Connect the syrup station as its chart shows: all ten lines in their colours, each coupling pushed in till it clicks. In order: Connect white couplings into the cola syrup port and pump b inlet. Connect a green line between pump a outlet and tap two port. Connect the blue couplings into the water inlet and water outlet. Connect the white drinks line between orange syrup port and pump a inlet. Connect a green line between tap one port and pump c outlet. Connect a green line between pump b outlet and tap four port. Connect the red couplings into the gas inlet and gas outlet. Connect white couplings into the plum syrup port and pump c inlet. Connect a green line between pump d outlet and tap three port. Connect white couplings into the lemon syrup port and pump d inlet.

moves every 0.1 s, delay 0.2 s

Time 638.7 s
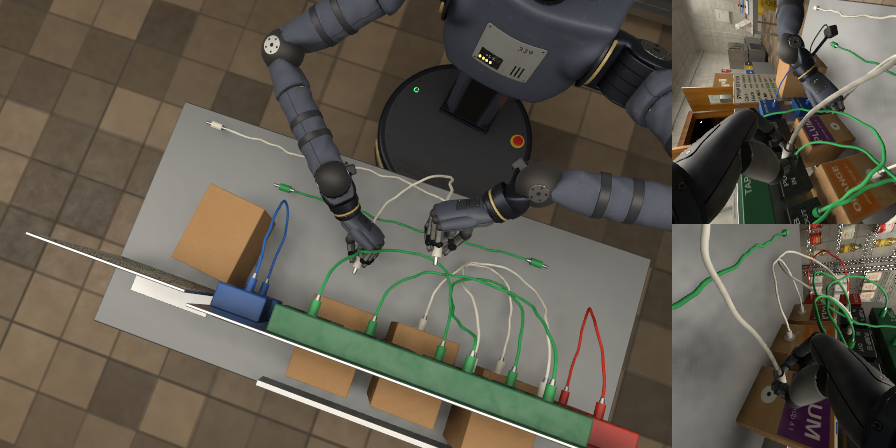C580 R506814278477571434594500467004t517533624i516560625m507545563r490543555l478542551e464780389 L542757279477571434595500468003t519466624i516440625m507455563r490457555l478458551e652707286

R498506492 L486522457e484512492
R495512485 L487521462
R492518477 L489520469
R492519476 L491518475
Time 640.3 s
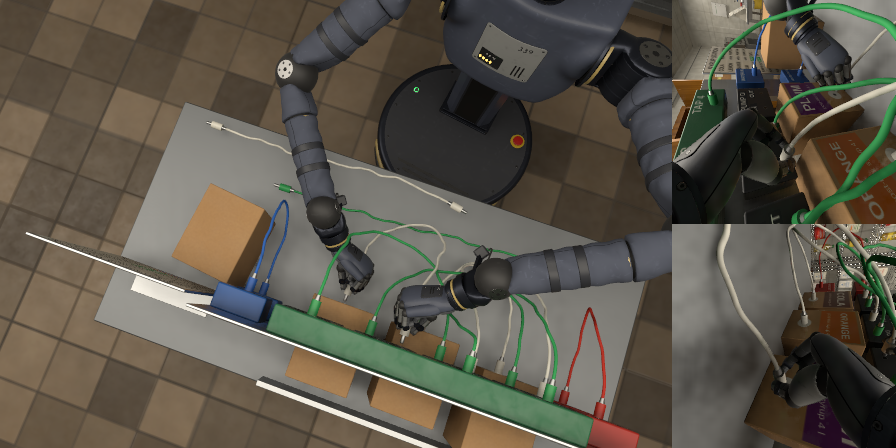C580 R501827263477571434595500467004t517534624i516560625m507545563r490543555l478542551e471784378 L529780242477571434595500468005t515467624i516440625m507455562r490457555l478458551e637720279

hold
hold
hold
hold
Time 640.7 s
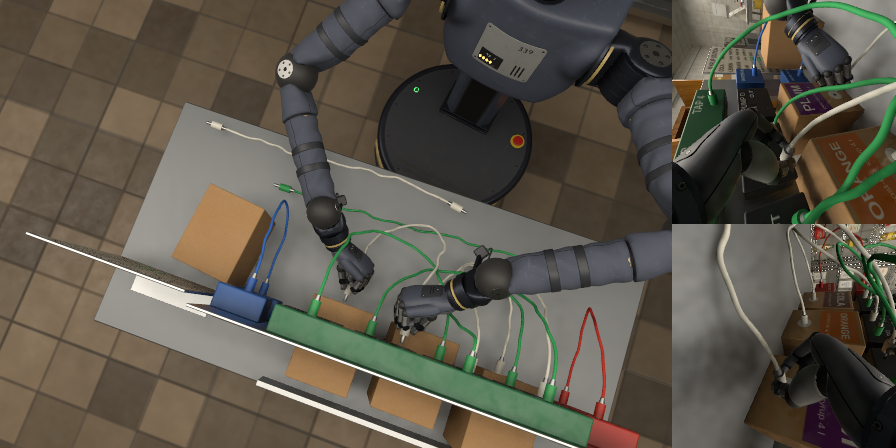C580 R501827263477571434595500467004t517534624i516560625m507545563r490543555l478542551e471784378 L529780242477571434595500468005t515467624i516440625m507455562r490457555l478458551e637720279

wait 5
R500499499499498500500 L499499500502500500500
R500498498498496501500 L498498500503500499500
R500498499497496501500 L497497500503500499500e494492502
R500498499498497501500 L498498501502500499500e494493502
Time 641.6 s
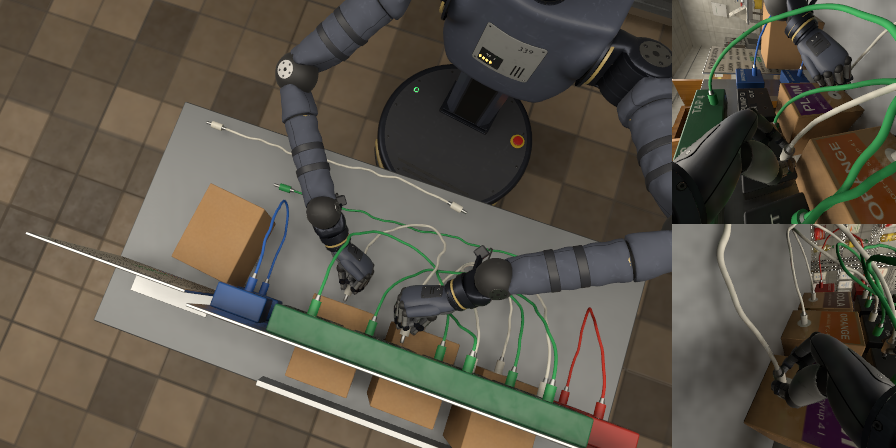C580 R501827263478571433595500468004t517534624i516560625m507545563r490543555l478542551e471784378 L529780242477572434595501468005t515467624i516440625m507455562r490457555l478458551e637719279

R499499498499498500500 L498499499
R499499496 L499499496
R499500495500500500500 L499500494501500500500
R498500493 L498500494
